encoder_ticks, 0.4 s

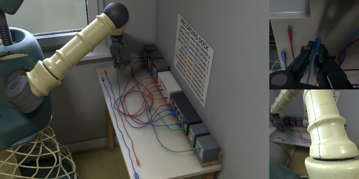R joints 122 -6 52 93 -53 -53 11, 650 241 835, 0 1 -100, 90 -43 0, 11. Torso joints 535. Base. Camera 76 -1418 1904, 31 75 -59, 92 -38 0
3430,1982,2642,3108,1450,1440,2171,11,535,0,0,2048

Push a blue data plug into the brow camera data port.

3440,1973,2616,3071,1495,1439,2305,6,534,0,0,2048
